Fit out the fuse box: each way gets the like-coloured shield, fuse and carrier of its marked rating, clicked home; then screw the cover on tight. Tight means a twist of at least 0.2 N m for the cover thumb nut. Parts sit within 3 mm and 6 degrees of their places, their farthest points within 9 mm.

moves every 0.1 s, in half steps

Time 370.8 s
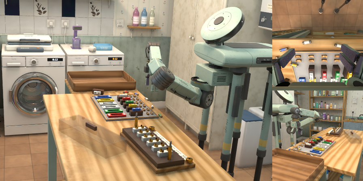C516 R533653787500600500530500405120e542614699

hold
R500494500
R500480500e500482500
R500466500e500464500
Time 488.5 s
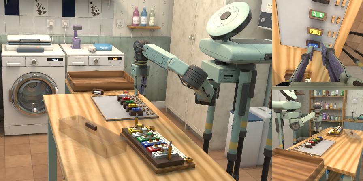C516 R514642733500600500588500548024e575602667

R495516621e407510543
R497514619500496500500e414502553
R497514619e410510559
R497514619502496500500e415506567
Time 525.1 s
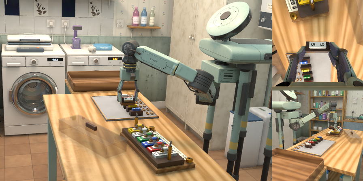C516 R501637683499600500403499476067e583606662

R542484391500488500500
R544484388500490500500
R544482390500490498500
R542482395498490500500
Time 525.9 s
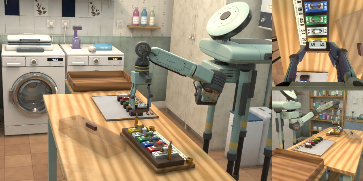C516 R516632647504599489407500464067e597604660

R515512461463496485500
R514524467461496485500
R510534475461496485500e496496502
R507542483461496483500e488508499
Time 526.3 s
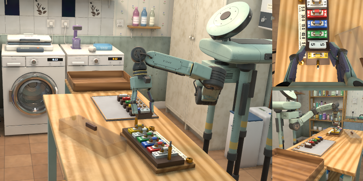C516 R519637640516591463408500461067e597601662

R503544490461498485500e482506499
R502540496463498487500
R500534498469498488500
R500532500481498493500
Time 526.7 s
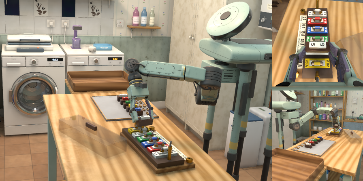C516 R519645639525578443408500460067e593601662

R500526500492498497500
R502516500
hold
hold
hold
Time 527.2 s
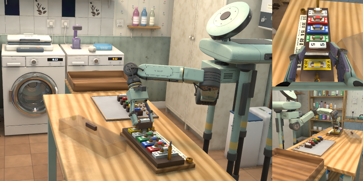C516 R519648639526577441409499459067e592602662

R500508502
R498518502
R498526500
R500524500
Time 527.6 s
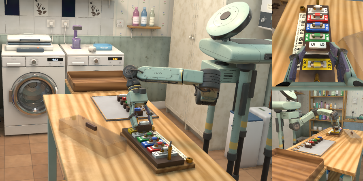C516 R519652639526577441409500459067e592603661

R500524500
R500526500
R498534500
R500536500
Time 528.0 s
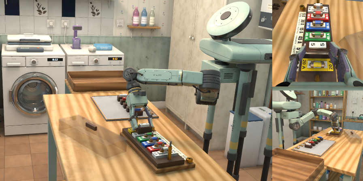C516 R519654639526575439409499459067e591604661

hold
hold
R500518498
R500512498506500500500
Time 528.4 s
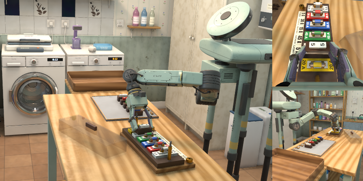C516 R519655639526575439409499459067e591605661

R500504498
R500496498
hold
hold
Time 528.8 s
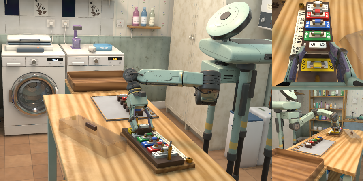C516 R519655639526577441409499459067e592604661

R500500500500500500500
hold
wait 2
R500500500500500500510
R500500500500500500508
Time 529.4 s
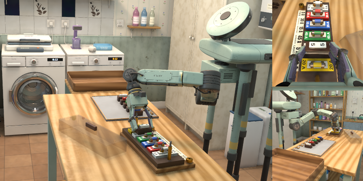C516 R519655639526577441409499459072e592604660

hold
hold
hold
R500488500
R500472500
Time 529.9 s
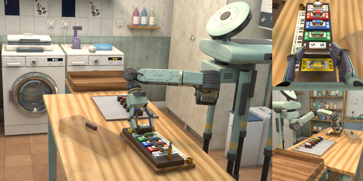C516 R519653639526577441409499459075e592604661

R500458500504502500500
R498454502512506499500
R498454504522512500500
R499456510530516500500
